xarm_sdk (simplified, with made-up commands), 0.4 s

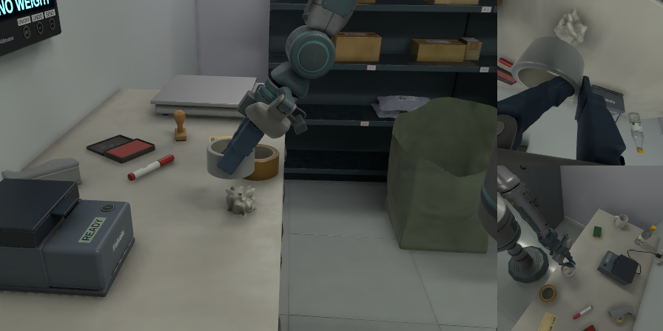R 507 -451 1014, 41 -37 -83, 68 73 0, 9. Camera 999 148 1378, -61 -67 -43, -74 67 1
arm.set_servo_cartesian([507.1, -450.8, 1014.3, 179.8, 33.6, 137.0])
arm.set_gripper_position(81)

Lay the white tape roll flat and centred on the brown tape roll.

arm.set_servo_cartesian([421.6, -507.7, 1026.0, 179.9, 33.5, 127.8])
arm.set_gripper_position(0)
